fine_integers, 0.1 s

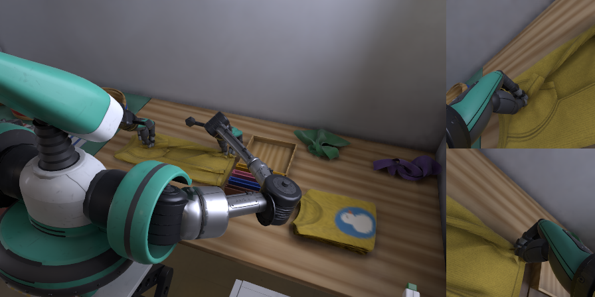R 577 -138 862, 0 0 -100, 100 1 0, 0, tips 14 39 125, 22 51 126, 1 50 126, -13 47 122, -27 49 109. L 516 144 867, 0 -1 -100, -100 1 0, 0, tips 15 -41 124, 22 -50 125, 6 -50 126, -12 -47 122, -27 -49 109. Base. Camera -298 -504 1680, 70 30 -65, 37 -93 -3
57659,-13814,86242,-22117,-22301,19,0,1367,3932,12518,2153,5119,12593,143,4996,12611,-1280,4710,12181,-2727,4902,10908,51592,14448,86650,22094,-22261,66,0,1542,-4136,12446,2231,-4950,12545,634,-4965,12626,-1215,-4729,12181,-2720,-4911,10925,0,0,0

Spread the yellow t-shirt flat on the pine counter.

57851,-13826,86235,-22112,-22298,28,0,1966,7737,10549,1862,2850,11497,441,3930,12029,-1278,4780,12178,-2714,4931,10906,51598,14449,86606,22091,-22262,60,0,1996,-7669,10504,1875,-2915,11502,561,-3691,11935,-1213,-4807,12182,-2707,-4987,10924,-8,1,0
